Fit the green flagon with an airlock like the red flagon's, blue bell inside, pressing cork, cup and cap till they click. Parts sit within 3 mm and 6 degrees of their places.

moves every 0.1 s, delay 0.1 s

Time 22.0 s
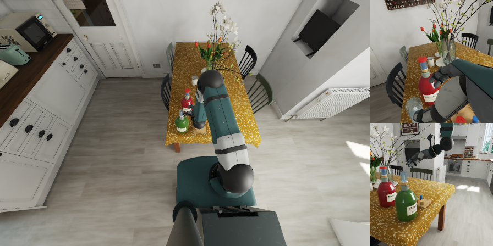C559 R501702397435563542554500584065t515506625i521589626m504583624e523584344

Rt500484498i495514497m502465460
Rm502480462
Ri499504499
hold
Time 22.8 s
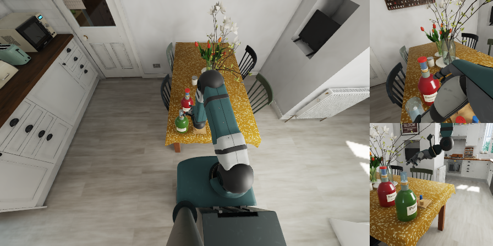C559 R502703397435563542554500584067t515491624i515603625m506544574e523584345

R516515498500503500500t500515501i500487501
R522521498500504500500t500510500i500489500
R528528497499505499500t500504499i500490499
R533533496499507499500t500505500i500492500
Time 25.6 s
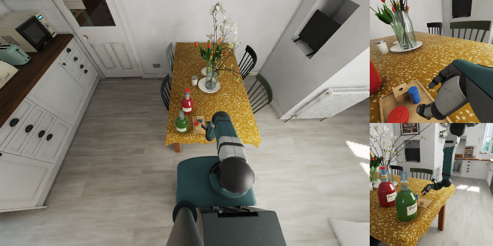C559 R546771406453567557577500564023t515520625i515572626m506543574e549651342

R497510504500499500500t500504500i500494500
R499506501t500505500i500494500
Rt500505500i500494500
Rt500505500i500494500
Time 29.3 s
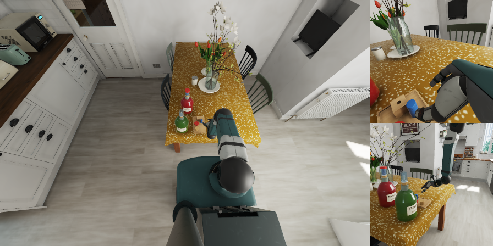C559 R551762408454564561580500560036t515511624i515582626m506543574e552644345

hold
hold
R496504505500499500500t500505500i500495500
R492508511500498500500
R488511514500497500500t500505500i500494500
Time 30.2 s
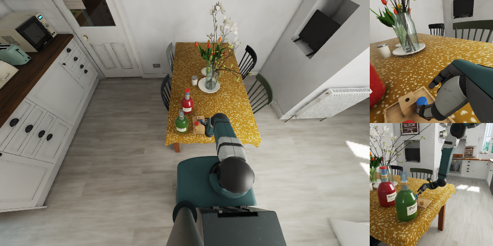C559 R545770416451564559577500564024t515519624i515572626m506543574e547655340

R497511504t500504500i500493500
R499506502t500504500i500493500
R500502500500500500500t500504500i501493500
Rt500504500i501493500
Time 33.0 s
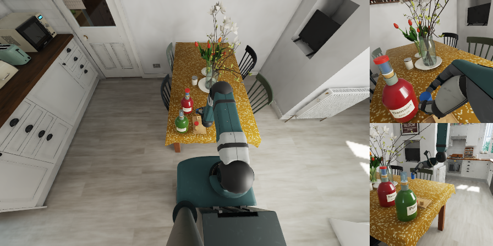C560 R525716412444564552568500574011t515526624i516559626m507545563e536595349

R468457492500494500500
R467461492500493500500
R468468492500493500500
R469475492500494501500
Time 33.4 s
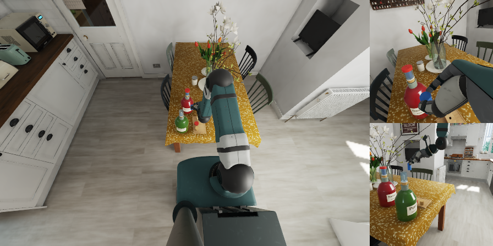C559 R511698408439565546560499580011t515526624i516559626m507545563e529578343

R470486492500494501500
R471497492500494500500
R472505493500494500500
R475509494500495500500
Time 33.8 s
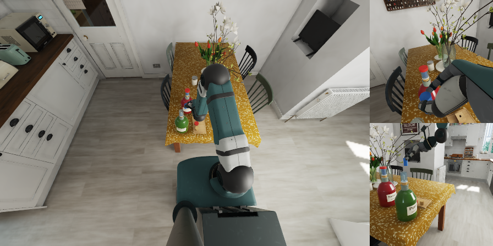C559 R499693405435565541553500585011t515526624i516559626m507545563e523576341

R483512495500497500500
R491512497500498500500
R496507499
hold
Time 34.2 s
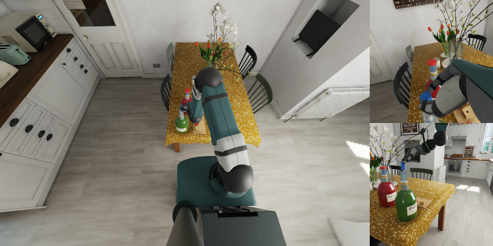C559 R493698403434565538549500587011t515526624i516559626m507545563e520580342

hold
hold
R500506499
R500513499
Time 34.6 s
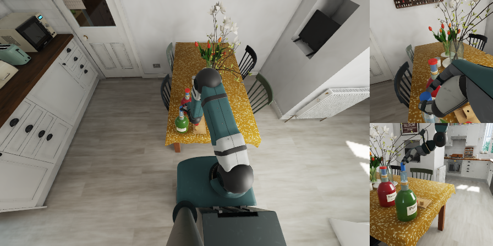C559 R492699403433565538549500587011t515526624i516559626m507545563e519581342

R500516500
R501517500
R501516500
R501513500
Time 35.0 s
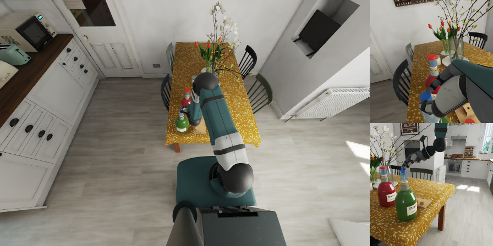C559 R492706402433565538549500587011t515526624i516559626m507545563e519588344

R500507500
R500502500
hold
hold
Rt501509498i502492497
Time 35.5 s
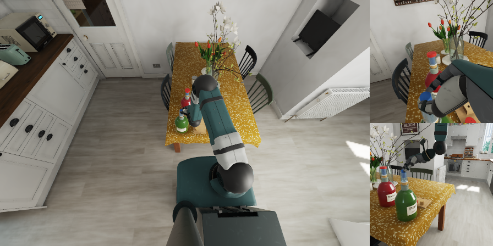C559 R492708403433564538549500587011t515526624i516559626m507545563e519590345

Rt500503499i500497499
Rt500499500i500501500
Rt500497500i499503500
Rt500495500i499505500
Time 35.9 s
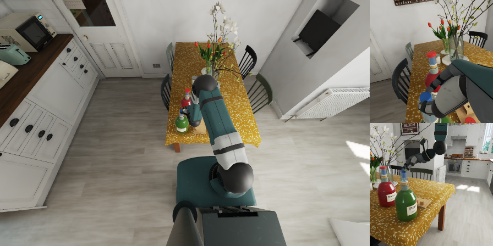C559 R492708403433565538549500587014t515524625i516561626m507545563e519590345

Rt500492500i499513499m500498503
Rt500497500i500510500m500497505
Rt500502500i500505500m500500506
R501499500m500500506
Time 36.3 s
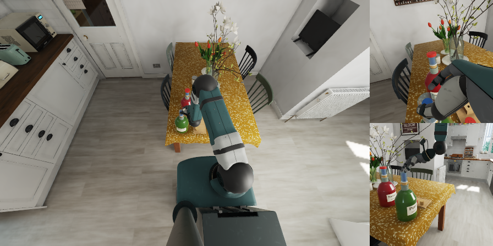C559 R492708403433564538549500587023t515519624i515572626m507543568e519589345

R503494498t500503500m500501506
R505489496500501500500
R510489494500502500500t500501500
R514491492500503500500m500500501
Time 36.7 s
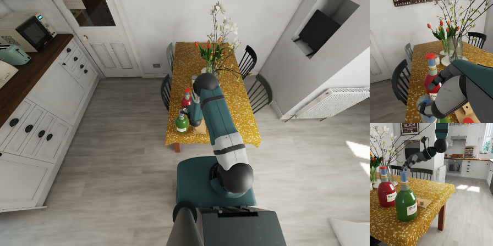C559 R495705401434565539550500586020t515522625i515571626m507543573e520586344

R514494492
R511496494500502500500
hold
R501499499
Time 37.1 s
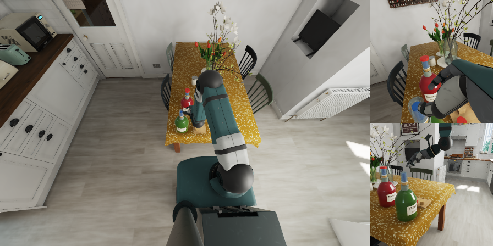C559 R500703398435564540553500585019t515522625i515571626m507543574e522584344

hold
hold
R505507502500500498500t500495500i500505500
R509513504500499495500t500483500i500517500
R511518506499498492500t500479500i500521500
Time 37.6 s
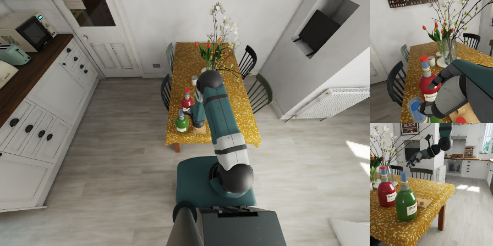C559 R501705399436566540552499585023t515520625i515574626m507543574e523586345

R513520507499497490500
R515522507499495488500
R515523508498494486500
R515523508497493485500
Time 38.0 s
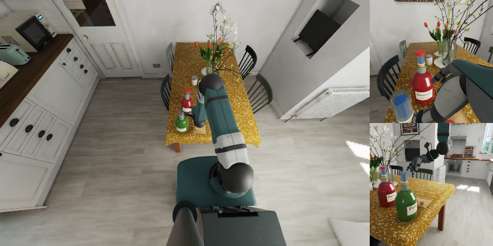C559 R507714402446576535547492588051t515501625i515593626m507543574e526592348

R514521507497493485500
R514520507498492485500
R513519507498492485500
R512519507497492486500
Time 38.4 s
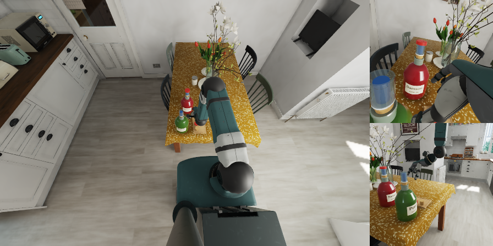C559 R513724405461588527533486593052t515501625i515593626m507543574e529597349

R512519507497491486500
R512518507497491486500
R512519506497491487500
R512519506497490487500
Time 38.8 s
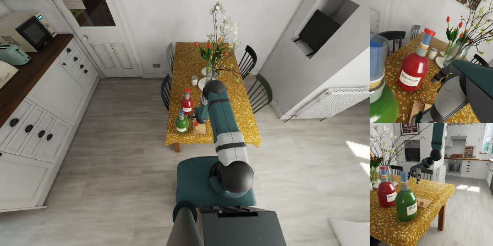C559 R519733407477596518517485598052t515501625i515593626m507543574e532603350

R512520507496490487500
R512520507496490488500
R512522506496489488500
R512524507496489488500
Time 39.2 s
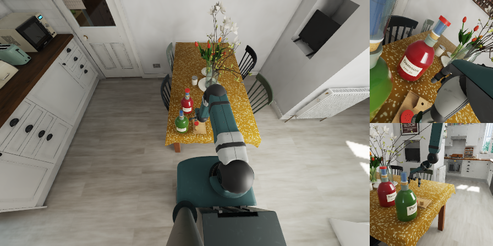C559 R524742410494599510499490599052t515501625i515593626m507543574e534610351

R512525507497489488500
R512526507497490489500
R511528507497491491500
R508528506498493493500
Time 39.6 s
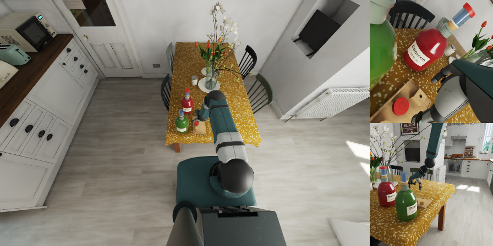C559 R530754413510599505481497598052t515501625i515593626m507543574e536622351

R506527504499495495500
R504522503
R502517502
R500509501
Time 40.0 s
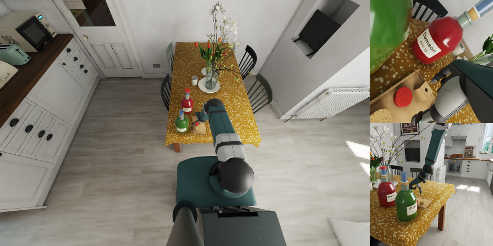C560 R533765415515599504475500597052t515501625i515593626m507543574e537633349

R500503500500500500500
hold
hold
R498505499t500505500i500497500
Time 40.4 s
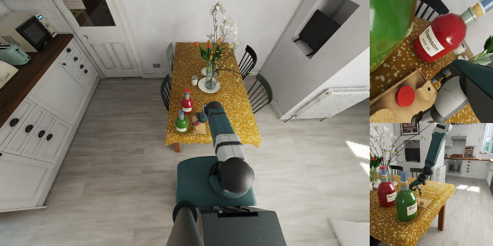C559 R533766415515599504475500597052t515501625i515593626m507543574e537634349

R495512499500499500500
R494518498i500497500
R493521498500499500500t500504500i500497500
R494521499500499500500t500504500i500497500
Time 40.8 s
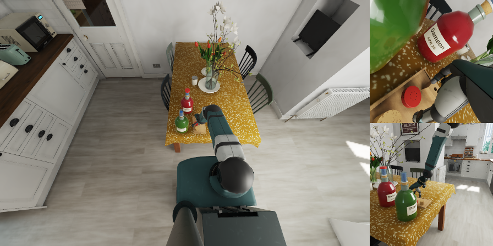C559 R530774414515599504473500596045t515506624i515589626m507543574e536642346

R495518499t500504500i500497500
R497514499t500504500i500497500
R498510499t500504500i500497500
R499505500i500496500
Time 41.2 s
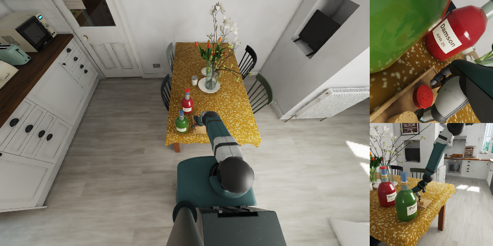C559 R529780414515599504473500596039t515510625i515585626m507543574e535650343

Rt500503500
Rt500503500i500496500
Rt500503500i500496500
Rt500503500i500496500
